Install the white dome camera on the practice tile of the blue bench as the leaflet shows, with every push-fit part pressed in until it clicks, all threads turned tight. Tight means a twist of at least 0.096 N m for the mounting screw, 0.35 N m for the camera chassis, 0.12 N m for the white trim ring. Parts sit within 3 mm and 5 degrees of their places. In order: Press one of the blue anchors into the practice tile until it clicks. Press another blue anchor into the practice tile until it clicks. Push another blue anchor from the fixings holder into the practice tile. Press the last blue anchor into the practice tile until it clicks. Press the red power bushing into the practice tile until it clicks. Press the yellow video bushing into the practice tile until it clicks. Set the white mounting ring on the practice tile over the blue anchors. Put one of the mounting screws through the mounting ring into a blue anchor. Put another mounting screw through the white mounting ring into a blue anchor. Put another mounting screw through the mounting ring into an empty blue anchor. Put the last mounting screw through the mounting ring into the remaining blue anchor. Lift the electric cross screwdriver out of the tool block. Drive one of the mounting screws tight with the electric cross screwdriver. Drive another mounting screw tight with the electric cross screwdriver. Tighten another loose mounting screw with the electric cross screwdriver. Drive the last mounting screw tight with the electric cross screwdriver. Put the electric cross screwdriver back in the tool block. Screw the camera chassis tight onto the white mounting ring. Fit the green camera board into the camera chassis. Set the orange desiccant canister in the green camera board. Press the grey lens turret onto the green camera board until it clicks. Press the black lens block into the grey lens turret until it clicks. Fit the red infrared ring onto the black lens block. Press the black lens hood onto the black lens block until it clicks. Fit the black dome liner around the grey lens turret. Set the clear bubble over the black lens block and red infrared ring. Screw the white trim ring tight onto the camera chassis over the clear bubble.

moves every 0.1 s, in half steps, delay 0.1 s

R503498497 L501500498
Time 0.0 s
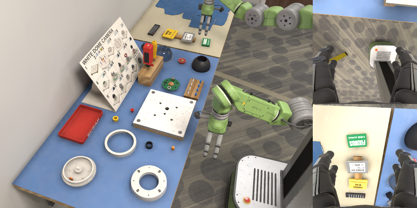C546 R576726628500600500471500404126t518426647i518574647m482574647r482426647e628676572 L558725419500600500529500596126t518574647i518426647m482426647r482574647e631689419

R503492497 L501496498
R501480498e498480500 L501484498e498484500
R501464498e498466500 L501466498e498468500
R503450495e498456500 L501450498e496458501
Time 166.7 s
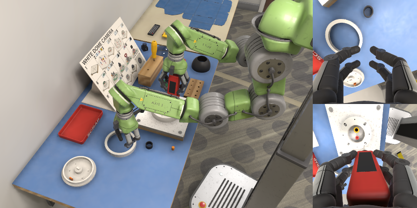C546 R520702467501600499594499465032t519477646i518525646m482527647r482476646e591667482 L473727420500600500562500422019t518518646i518482646m482482646r482518646e549676413

R510508500
R508502500
hold
Re513458503
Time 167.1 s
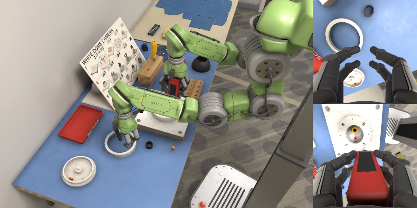C546 R521704467501600499594498465032t519477646i518525646m482527647r482476646e591668482 L473727420500600500562500422019t518518646i518482646m482482646r482518646e549676413

hold
hold
hold
R506500499
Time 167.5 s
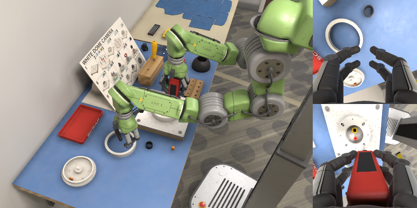C546 R520704467501600499594498465032t519477646i518525646m482527647r482476646e591668482 L473727420500600500562500422019t518518646i518482646m482482646r482518646e549676413

R506504499
R506506501
R504506501e500502502
R502506501e500498502
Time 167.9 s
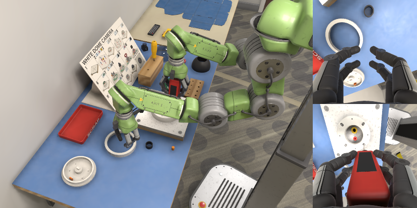C546 R521706467501600499594498465032t519477646i518525646m482527647r482476646e592669482 L473727420500600500562500422019t518518646i518482646m482482646r482518646e549676413

R502508500e500498502
R504508499e500502502
R504508501e500502502
R504512501e502500501 Le498502500
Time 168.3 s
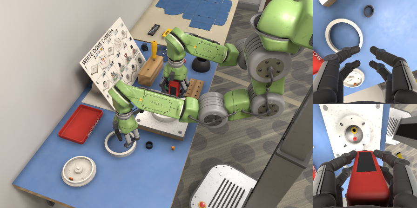C546 R521707467501600498594498465032t519477645i518525646m482527647r482476646e592669482 L473727420500600500562500422019t518518646i518482646m482482646r482518646e549676413

R504514501e500502502
R504516501e504502501 Le498504500
Re502504501
R505516503
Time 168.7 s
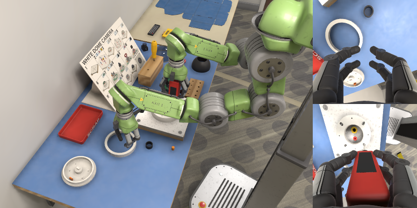C546 R521707467501600498594499465032t519477645i518525646m482527646r482475646e592667482 L473727420500600500562500422019t518518646i518482646m482482646r482518646e549677413

R505516503
R507518503
hold
hold
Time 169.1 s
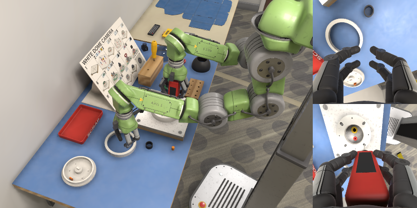C546 R520708467501600498594499465032t519477645i518525646m482526646r482475646e592668482 L473727420500600500562500422019t518518646i518482646m482482646r482518646e549677413

R504518501
hold
hold
R507518503
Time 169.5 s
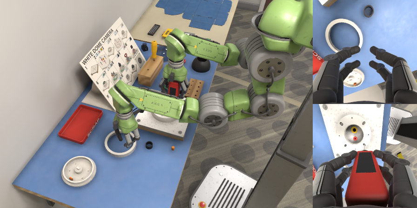C546 R520708467501600498594499465032t519477645i518525646m482526646r482475646e592668482 L473727420500600500562500422019t518518646i518482646m482482646r482518646e549677413

hold
hold
R506516501
R506516501
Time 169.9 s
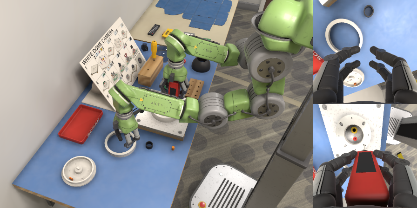C546 R520709467501600498594499465032t519477645i518525646m482526646r482475646e592668482 L473727420500600500562500422019t518518646i518482646m482482646r482518646e549677413

R504516501
R505516503
R507516503
R506516501
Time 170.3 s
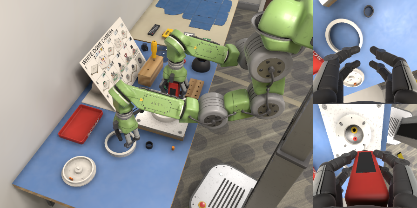C546 R520709467501600498594499465032t519477645i518525646m482526646r482475646e592669482 L473727420500600500562500422019t518518646i518482646m482482646r482518646e549677413

R506516501
R506516501
R505516503
R505516503
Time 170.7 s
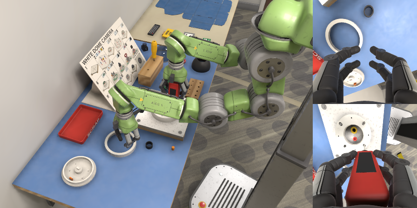C546 R520710467501600498594499465032t519477645i518525646m482526646r482475646e592669482 L473727420500600500562500422019t518518646i518482646m482482646r482518646e549677413

hold
hold
hold
hold
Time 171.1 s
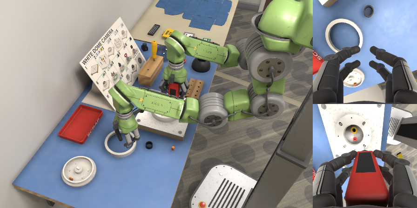C546 R520710467501600498594499466032t518477645i518525646m482527646r482476646e592669482 L473727420500600500562500422019t518518646i518482646m482482646r482518646e549677413

hold
hold
R506490501500502500500
R505466505500500500500
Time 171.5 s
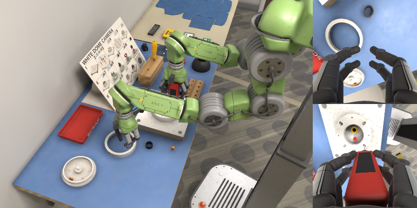C546 R521710467501600499595498468032t518477646i518525646m482527646r482476646e593669482 L473727420500600500562500422019t518518646i518482646m482482646r482518646e549677413

R508446519
R515430538
R530442557
R535472572500502498500
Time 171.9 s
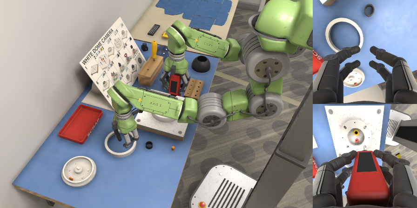C546 R523700474500600498595499467032t519477645i518525647m482527647r482476646e596663485 L473727420500600500562500422019t518518646i518482646m482482646r482518646e549677413

R529492571
R520508561
R511520539
R506520517
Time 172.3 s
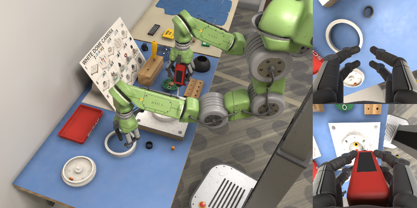C546 R527701486501600498594498467032t519477645i518525647m482527647r482476646e600663490 L473727421500600500562500422019t518518646i518482646m482482646r482518646e549677413

R505516505
R506508501
R506502501
R504500501
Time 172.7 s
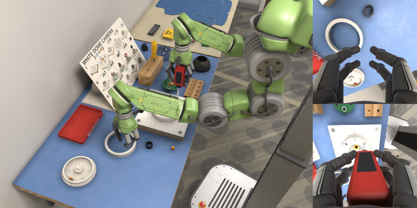C546 R528704486501600498594498467032t519477645i518525647m482527647r482476646e600665490 L473727420500600500562500422019t518518646i518482646m482482646r482518646e549677413

hold
R502498501
Re502478500
hold
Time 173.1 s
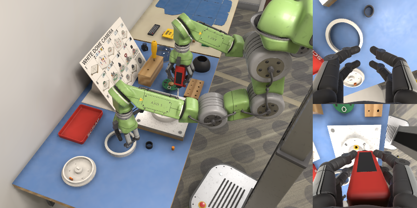C546 R527704486502600498594498467032t519477645i518525647m482527647r482476646e600665490 L473727420500600500562500422019t518518646i518482646m482482646r482518646e549677413

Re500480500
R504498501500500500500
hold
hold
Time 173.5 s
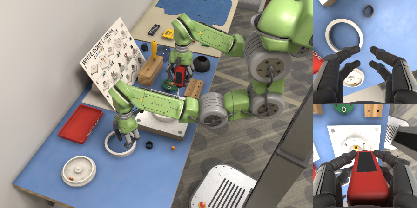C546 R528704487502600498594498467032t519477645i518525647m482527647r482476646e600665490 L473727420500600500562500422019t518518646i518482646m482482646r482518646e549677413

R502498500
R504502501
R504504501
R504508501
R504508499
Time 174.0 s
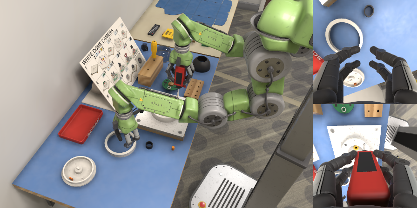C546 R528705487502600498594498467032t519477645i518525647m482527647r482476646e601666490 L473727420500600500562500422019t518518646i518482646m482482646r482518646e549677413

R504508501
R504506501
R502508501
R504512499
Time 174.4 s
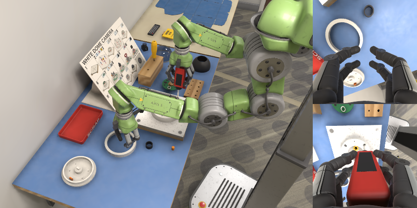C546 R528707487501600498594498467032t519477645i518525646m482527647r482476646e601667490 L473727420500600500562500422019t518518646i518482646m482482646r482518646e549677413

R504514501
R504516501
hold
R504516501
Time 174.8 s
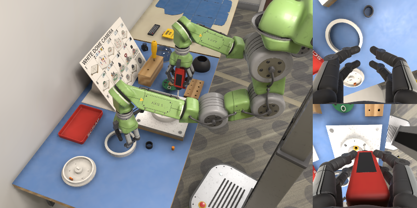C546 R528707486501600498594498467032t519477645i518525646m482527646r482476645e600667490 L473727420500600500562500422019t518518646i518482646m482482646r482518646e549677413

R505518503
hold
R506516501
R506518501
